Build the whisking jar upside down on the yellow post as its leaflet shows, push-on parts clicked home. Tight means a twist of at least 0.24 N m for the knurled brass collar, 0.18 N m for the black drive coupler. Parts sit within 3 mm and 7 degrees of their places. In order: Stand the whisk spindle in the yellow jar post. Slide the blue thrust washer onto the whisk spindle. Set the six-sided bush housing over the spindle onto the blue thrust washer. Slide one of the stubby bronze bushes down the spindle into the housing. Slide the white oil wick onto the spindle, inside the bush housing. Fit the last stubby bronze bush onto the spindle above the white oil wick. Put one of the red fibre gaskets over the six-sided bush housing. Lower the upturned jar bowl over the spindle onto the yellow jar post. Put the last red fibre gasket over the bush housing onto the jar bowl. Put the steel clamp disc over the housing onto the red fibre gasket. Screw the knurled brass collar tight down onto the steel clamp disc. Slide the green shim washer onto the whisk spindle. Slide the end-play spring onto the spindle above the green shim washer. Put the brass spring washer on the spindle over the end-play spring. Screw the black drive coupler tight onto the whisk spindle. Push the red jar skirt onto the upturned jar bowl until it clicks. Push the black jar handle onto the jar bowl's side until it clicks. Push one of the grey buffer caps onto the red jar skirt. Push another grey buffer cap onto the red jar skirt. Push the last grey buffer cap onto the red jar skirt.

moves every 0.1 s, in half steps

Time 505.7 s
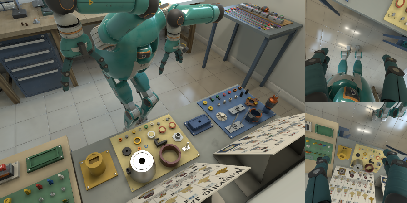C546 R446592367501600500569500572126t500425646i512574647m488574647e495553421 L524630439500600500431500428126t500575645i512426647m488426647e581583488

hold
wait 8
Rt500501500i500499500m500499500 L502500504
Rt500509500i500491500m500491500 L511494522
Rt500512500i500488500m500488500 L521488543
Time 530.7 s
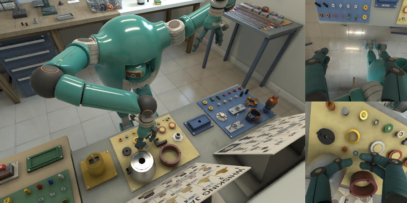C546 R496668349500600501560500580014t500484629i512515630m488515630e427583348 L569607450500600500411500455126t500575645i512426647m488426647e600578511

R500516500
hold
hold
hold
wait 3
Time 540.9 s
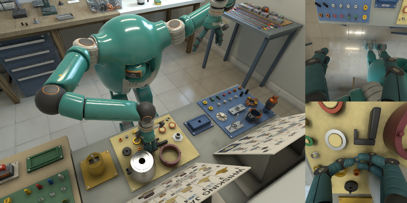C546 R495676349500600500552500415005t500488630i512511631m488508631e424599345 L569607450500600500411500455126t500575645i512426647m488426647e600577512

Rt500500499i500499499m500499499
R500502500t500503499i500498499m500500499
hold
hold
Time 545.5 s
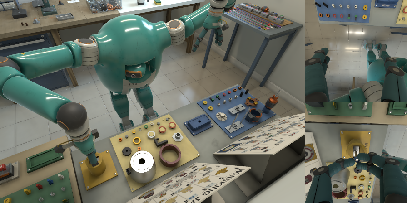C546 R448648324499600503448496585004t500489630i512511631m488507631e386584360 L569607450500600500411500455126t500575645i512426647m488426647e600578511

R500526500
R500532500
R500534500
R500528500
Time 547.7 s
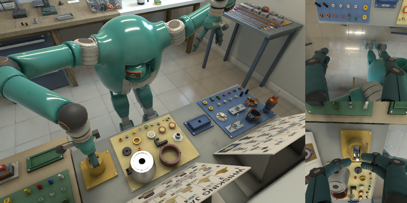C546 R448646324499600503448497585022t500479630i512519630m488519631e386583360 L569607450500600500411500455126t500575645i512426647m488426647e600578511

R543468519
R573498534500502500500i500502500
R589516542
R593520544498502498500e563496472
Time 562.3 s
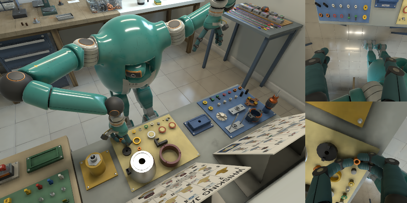C546 R467676356500600500421500561007t500486630i512510631m488511631e398591352 L569607450500600500411500455126t500575645i512426647m488426647e600578511

R500502500t500501499i500499499m500500499
hold
Rt500503499m500499500
hold
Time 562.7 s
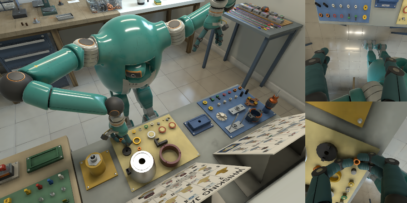C546 R467676356500600500421500562007t500486629i512510630m488511630e398591352 L569607450500600500411500455126t500575645i512426647m488426647e600578511

hold
R500492500t500501500
R500482498
R496462492
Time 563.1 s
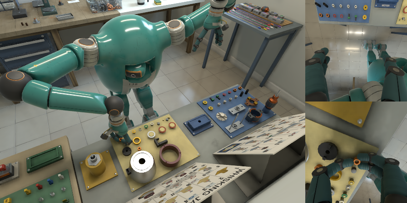C546 R467674356500600500421500561007t500487629i512510630m488511630e397590352 L569607450500600500411500455126t500575645i512426647m488426647e600578511

R488448482
R477438463
R467436445
R460434437
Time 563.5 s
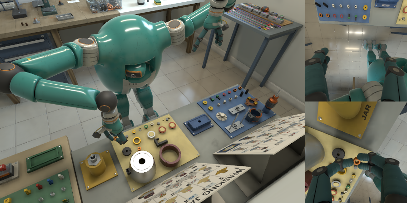C546 R462662348500600500421500561007t500486629i512510630m488511631e390586357 L569607450500600500411500455126t500575645i512426647m488426647e600578511

R460434435
R462434435
R460434435
R460438437
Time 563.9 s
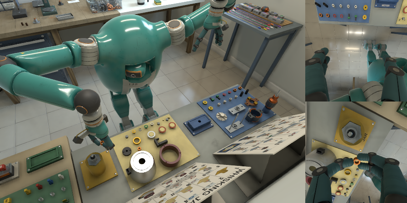C546 R453647335500600500421500561007t500486629i512510630m488511631e384583361 L569607450500600500411500455126t500575645i512426647m488426647e600578511

R462446439500500502500
R471474453e500490504
R483498470
R492506488500500500500
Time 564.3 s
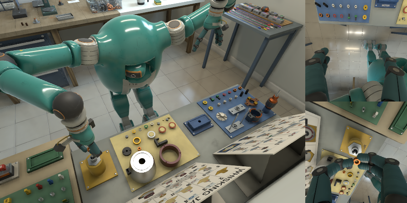C546 R447641325500600500421500561007t500486629i512510630m488511631e383581362 L569607450500600500411500455126t500575645i512426647m488426647e600578511

hold
R500502500
hold
hold
hold
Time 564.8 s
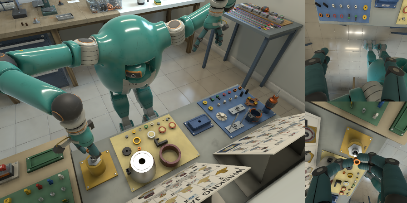C546 R447641324500600500421500561007t500486629i512510630m488511631e383581362 L569607450500600500411500455126t500575645i512426647m488426647e600578511

hold
R502508498
R504516498
R506518496
R506516496
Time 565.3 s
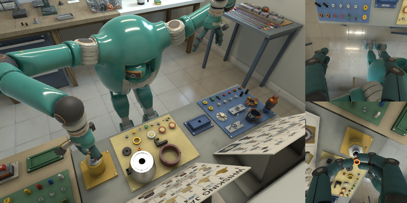C546 R447644324500600500421500561007t500486629i512510630m488511631e384582362 L569607450500600500411500455126t500575645i512426647m488426647e600578511

R502514498
R500512500
R500510500
R500510500
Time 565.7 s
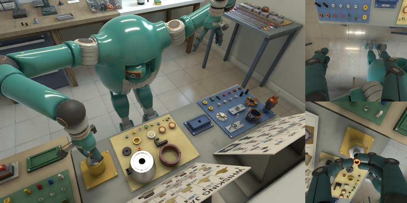C546 R448646324500600500421500561007t500486629i512510630m488511631e384583361 L569607450500600500411500455126t500575645i512426647m488426647e600578511

R500516502
R498520502
R498520502
R500516500
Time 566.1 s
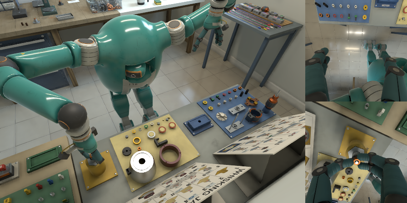C546 R447650324500600500421500561007t500486629i512510630m488511631e384584361 L569607450500600500411500455126t500575645i512426647m488426647e600578511

Rm500499500
R500502500t500499500i500501500m500501500
Rt500497500i500502500m500502500
Rt500496500i500504500m500504500
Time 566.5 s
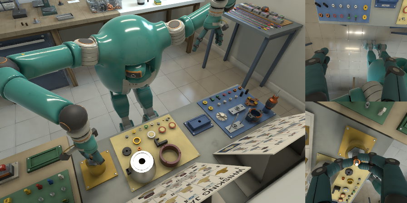C546 R447651324500600500421500561009t500485629i512511630m488512631e384584361 L569607450500600500411500455126t500575645i512426647m488426647e600578511

Rt500496500i500504500m500504500
Rt500498500i500504500m500504500
Ri500503500
hold
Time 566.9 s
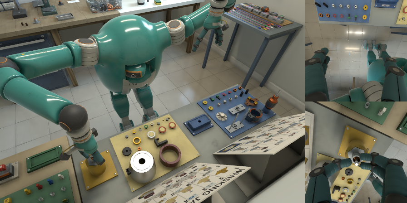C546 R447651324500600500421500561017t500482629i512516630m488516631e384584361 L569607450500600500411500455126t500575645i512426647m488426647e600578511

hold
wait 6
R500476500
R504456504t500499500i500502500m500502500
R523458521500504500500
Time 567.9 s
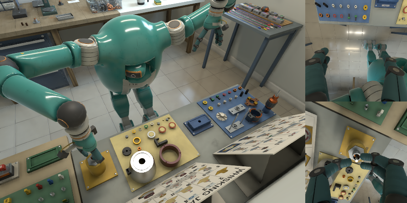C546 R448647324500600500421500561018t500482629i512517631m488517631e384583361 L569607450500600500411500455126t500575645i512426647m488426647e600578511

R543476543500510500500
R560500560500514500500
R568520570500516500500e538492481
R570530572500516500500
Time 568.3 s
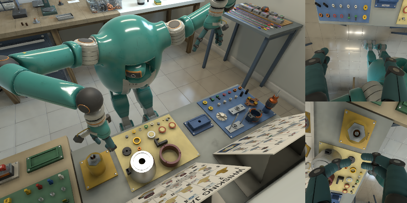C546 R459646336500600500427500568020t500481629i512518631m488518631e389582358 L569607450500600500411500455126t500575645i512426647m488426647e600578511

R570532572500518500500
R570534572502518500500
R572532574502516498500
R572532572500516498500e575502476
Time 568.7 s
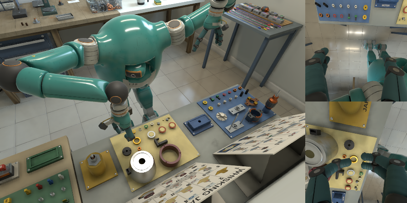C546 R475653351500600500436500577020t500481629i512518631m488518631e402582353 L569607450500600500411500455126t500575645i512426647m488426647e600578511

R570532572500518500500e581502478
R570532572500518500500e590504482
R572532574500516498500e594510485
R570532574500516498500e596510491
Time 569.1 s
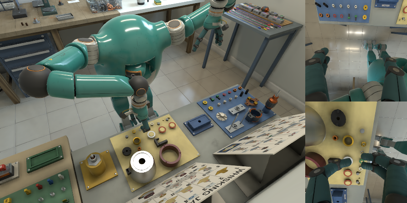C546 R489659365499600500445500583020t500481629i512518631m488518631e421583348 L569607450500600500411500455126t500575645i512426647m488426647e600578511

R566532568500516498500e594512497
R547534549500512500500
R527532527500508500500
R510522512
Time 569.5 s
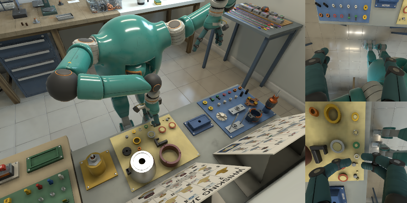C546 R501667377499600500454500589020t500481629i512518631m488518631e437586348 L569607450500600500411500455126t500575645i512426647m488426647e600578511

hold
hold
hold
hold
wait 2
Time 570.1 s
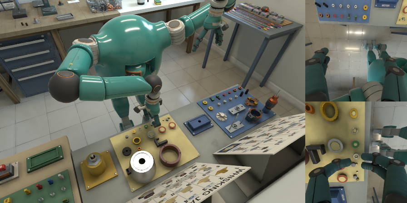C546 R502668378500600500454500589020t500481629i512518631m488518631e438587348 L569607450500600500411500455126t500575645i512426647m488426647e600578511

R504514496
R506530494502500498500
R504536496
R500530500
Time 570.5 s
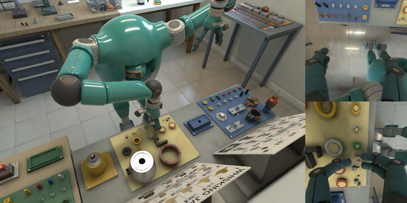C546 R502673377501600501454500589020t500481629i512518631m488518631e438590347 L569607450500600500411500455126t500575645i512426647m488426647e600578511

R500516502
R500506500
hold
R500500500t500505500i500496500m500496500
Ri500495500m500495500
